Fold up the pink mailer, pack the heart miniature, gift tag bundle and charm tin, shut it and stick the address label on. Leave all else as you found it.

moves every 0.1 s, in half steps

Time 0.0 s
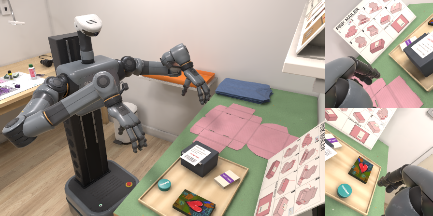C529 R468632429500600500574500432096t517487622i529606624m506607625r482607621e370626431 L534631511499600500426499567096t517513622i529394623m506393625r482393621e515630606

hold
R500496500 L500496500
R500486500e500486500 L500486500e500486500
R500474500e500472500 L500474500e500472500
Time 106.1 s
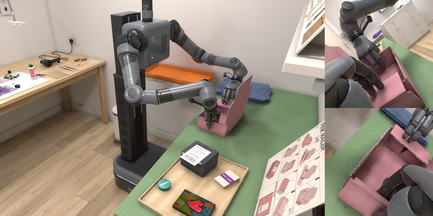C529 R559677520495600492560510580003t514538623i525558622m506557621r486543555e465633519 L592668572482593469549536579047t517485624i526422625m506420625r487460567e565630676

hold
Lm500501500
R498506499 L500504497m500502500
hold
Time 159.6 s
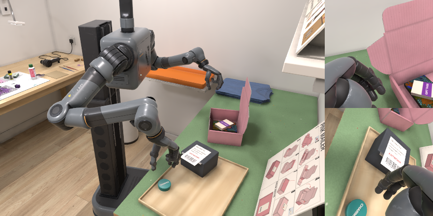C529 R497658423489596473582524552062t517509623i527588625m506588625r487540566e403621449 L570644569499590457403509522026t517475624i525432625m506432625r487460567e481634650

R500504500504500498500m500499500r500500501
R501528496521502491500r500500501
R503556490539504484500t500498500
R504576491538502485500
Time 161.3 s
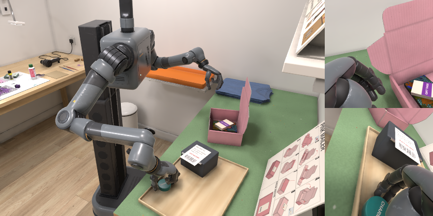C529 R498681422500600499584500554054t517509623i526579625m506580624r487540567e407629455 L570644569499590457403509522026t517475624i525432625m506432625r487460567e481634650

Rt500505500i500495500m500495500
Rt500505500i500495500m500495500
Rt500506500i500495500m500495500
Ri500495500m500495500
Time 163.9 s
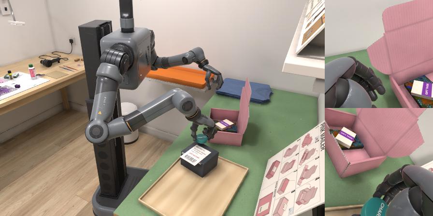C529 R543658470499600500597501526044t516513623i526573625m506574625r487542557e435638448 L570644569499590457403509522026t517475624i525432625m506432625r487460567e481634650

R592500601500518497500e612534529
R590500600498516499500e614528541
R590500600498516499500
R591502603500518497500
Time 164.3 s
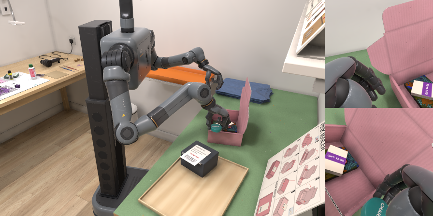C529 R563658491499600499599501513044t516513623i526573625m506574625r487542557e460644455 L570644569499590457403509522026t517475624i525432625m506432625r487460567e482634650

R584502595501516498500
R570500580500514500500
R549500555498510499500
R522500524
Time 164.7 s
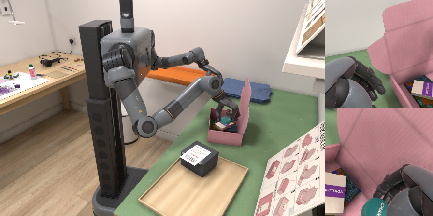C529 R577658506499600499600501504044t516513623i526573625m506574625r487542557e478644466 L570644569499590457403509522026t517475624i525432625m506432625r487460567e481634650

hold
hold
hold
hold
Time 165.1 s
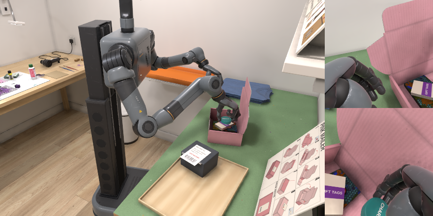C529 R576658505500600499600500504044t516513623i526573625m506574625r487542557e479644467 L570644569499590457403509522026t517475624i525432625m506432625r487460567e481634650

R504536501
R506572502
R504590501
R504590501
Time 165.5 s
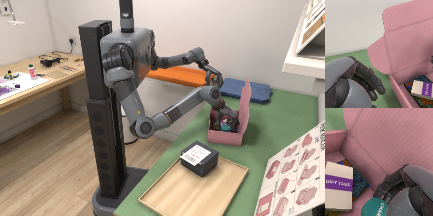C529 R578673506499600499600501504044t516513623i526573625m506574625r487542557e475645468 L570644569499590457403509522026t517475624i525432625m506432625r487460567e481634650

R503578500
R500558500
R498530499501500498500
hold
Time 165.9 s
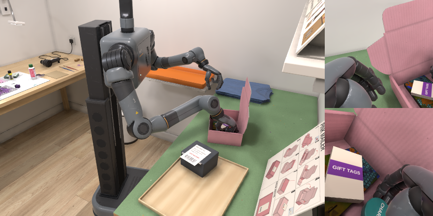C529 R578682506500600500600500504044t516513623i526573624m506574625r487542557e472647469 L570644569499590457403509522026t517475624i525432625m506432625r487460567e481634650

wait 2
R500510500t501510499i500495499m500495499
R498512499t500501500i500501500m500500501
Rt500499500m500501500
Rt500499500i500502500m500502500
Rt500498500i500502500m500503500
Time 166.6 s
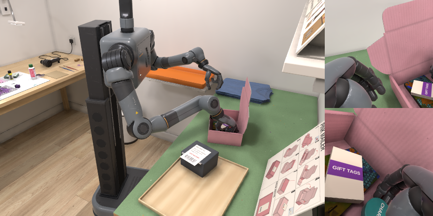C529 R578682506500600500600500504047t516512623i526574624m506576624r487542557e473647469 L570644569499590457403509522026t517475624i525432625m506432625r487460567e481634650

R498506499t500497500i500503500m500503500
R498476499t501491500i501512500m500511500r500499504
R498442499i501514500m500513500r500498506
R500418500t501497500i501509500m500508500r500499507
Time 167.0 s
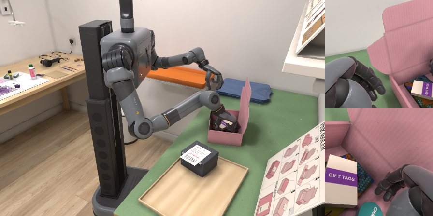C529 R578674506500600500600500504066t517504623i527586625m506587624r487540561e473646468 L570644569499590457403509522026t517475624i525432625m506432625r487460567e481634650

R497422500t500502500i500502500m500501500r500499506
R499452502t500504500i500498500r500500504
R501482498
Rr500500501
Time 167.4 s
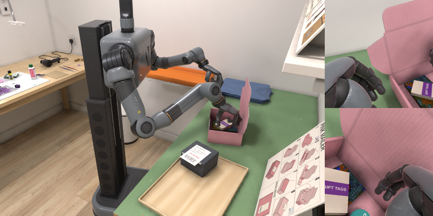C529 R578666506500600500600500504062t517507623i527586624m506586625r487540566e476645468 L570644569499590457403509522026t517475624i525432625m506432625r487460567e481634650

R500500500
R499494502t500504500i500497500m500497500 L498502496t500502500i500498500m500498500
R496462505502502497500t500509500i499491500m500492500 L492514474507500497500
R491422509506506492500t500513500i499488500m500488500e510496497 L485528449515498496500m500498500
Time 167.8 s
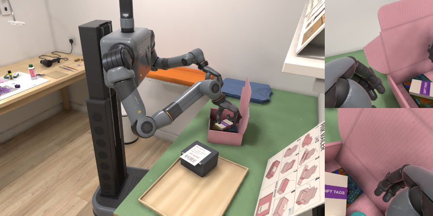C529 R577660507502600501600498503051t517513623i527580625m506581625r487540566e477645468 L569646565500592460403510522030t517476624i526430625m506430625r487460567e482635649

R489390512510508490500t500512500i499488500m500488500 L480534436519496494500
R489370512512510487500t500510500i499493500m500489500 L478536432519498491500
R487362515511510485500t500502500i500495500m500495500 L476536431519498491500
R487360515511510485500t500502500i500497500m500497500 L478536432517498493500
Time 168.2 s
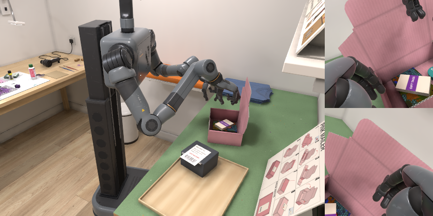C529 R575632510513599509599488495030t517523623i526570625m506569625r487540566e483643470 L564654551506596474403512521030t517477624i526430625m506430625r487460567e488640640

R495362511511512485500t500502500 L478534435517498493500
R511374505511512485500t500504499i500498499m500497499 L481532442516498495500
R551410488509512487500t500501500i500499500m500499500 L487520463510498497500
R586450471507512490500t500502500i500499500m500498500
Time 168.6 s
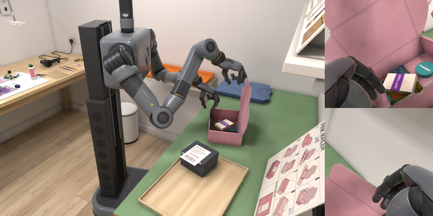C529 R582609509524596514596478485026t517525623i525568624m506568624r487540566e495636474 L561659541510598483403514521030t517477624i526430625m506430625r487460567e492645631

R595478468504510491500t501508499i500496500m500496499r500500498 L501502498
R584494469503508492500t500501500i500500501m500499500r500500501e524474490
R548500481502506494500t500498500i500501500m500502500r500500501
R516502492t499496501
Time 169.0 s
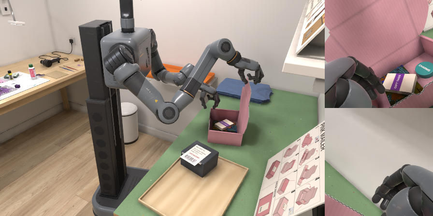C529 R596607503529595515594475479024t517527623i525568625m506567624r487540567e502630473 L561659541510598483403513521030t517477624i526430625m506430625r487460567e492645630

Ri500501500
hold
hold
hold
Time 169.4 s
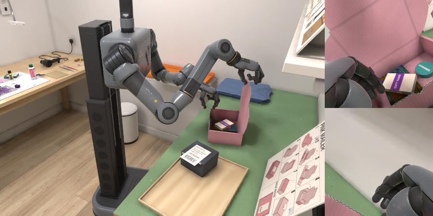C529 R596607503529595515594474479026t517525624i525568625m506568624r487540567e501631473 L561659541510598483403513521030t517477624i526430625m506430625r487460567e492645630

R501500498 L500500500
L502502501
R500500500
hold
hold
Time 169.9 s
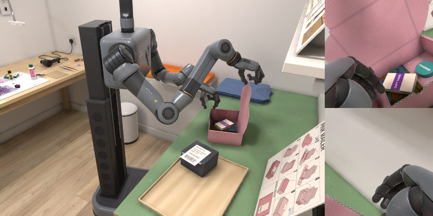C529 R597607503529594515594474479026t516525624i525568625m506568624r487540567e501631473 L562660542510598483403513521030t517477624i526430625m506430625r487460567e492645631

hold
R501518498 L501520496
R501538498 L503542492
R502546497 L506552492e494502501
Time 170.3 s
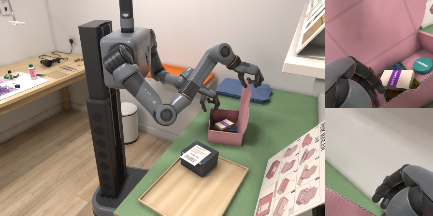C529 R597612503529595515594474479026t517526624i525568625m506568624r487540567e499632473 L562665540510598483403513521030t517477624i526430625m506430625r487460567e491645630

R504542498 L506546492
R503526500 L504528495
L501510498
hold
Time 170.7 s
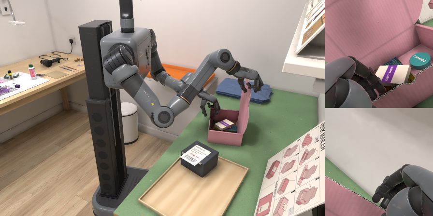C529 R597617503529595515594474479026t516525624i525568625m506568624r487540567e497635472 L563671539510598483403513521030t517477624i526430625m506430625r487460567e490645630

hold
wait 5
Rt500506500i499494500m500496500 Lt500495500i500505500m500505500
hold
Ri499494500m500496500 Lt500495500m500505500
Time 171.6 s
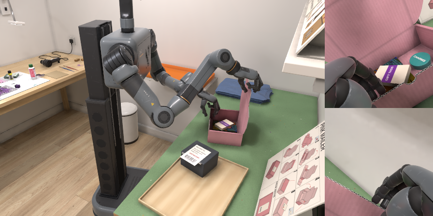C529 R597617503529595515594474479019t516529624i525564625m506566624r487540567e497635472 L563671539510598483403513521024t517473624i525433625m506433625r487460567e490645630

Rt500505500i499494500m500496500 Lt500496500i500505500m500505500
Rt500504500i499494500m500496500 Lt500496500i500505500m500505500
Rt500504500i499494500m500496500 Lt500496500i500505500m500505500
Rt500505500i499493499m500495500 Lt500496500i500505500m500506500
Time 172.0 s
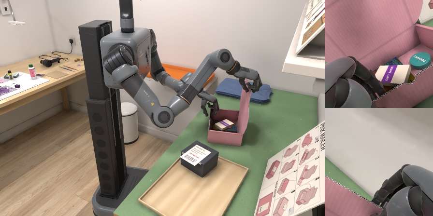C529 R597617503529595515594474479008t517534624i524557625m506561624r487540567e497635472 L563671540510598483403513521013t517469624i525439625m506439625r487460567e490645630

Ri499494499m500495500 Lt500496500i500505500m500505500
Rt500505500m500495500 Lt500496500i500505500m500506500
Rt500500499i500499500m500495500 Lt500496500i499505500m500506500
Rm500495500 Lt500495500i499505500
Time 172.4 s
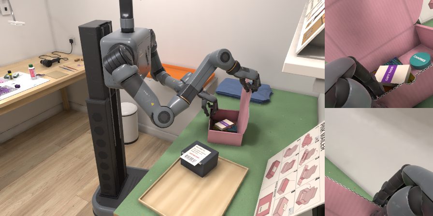C529 R597617503529595515594474479001t516537624i524554625m506555625r487540567e497635472 L563671540510598483403513521003t517464624i524444625m506445625r487460567e490645630

Rt501508498i500495499m500498499 Lt500495500i500505500m500501499
Rt503522493i499489496m500494496r500500497 Lt500499500i500502500m500502499
Rt504533485i499484492m500489492 Lt501487495i499507497m500508496r500500498
Rt505534483i499481491m500486492r500500497 Lt503475488i499514493m500514492r500500497
